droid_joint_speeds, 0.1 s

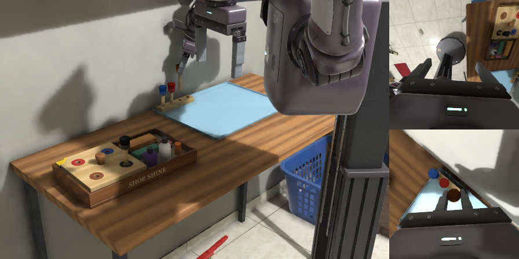R joints 93 113 -102 98 -62 2 77, 335 -614 146, 34 -2 -94, -6 -100 0, 29. L joints 163 43 -107 136 -74 60 -145, 271 130 419, 0 0 -100, 52 -85 0, 110. Torso joints 765. Base. Camera 366 1067 734, -5 -89 -44, -100 5 1

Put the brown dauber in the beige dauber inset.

[0.03, -0.01, 0.56, 0.29, -0.57, -0.02, 0.32, 0.78, -0.01, 0.00, 0.00, 0.00, 0.01, -0.01, 0.01, 0.00, 0.004, 0.000, 0.000, 0.00]
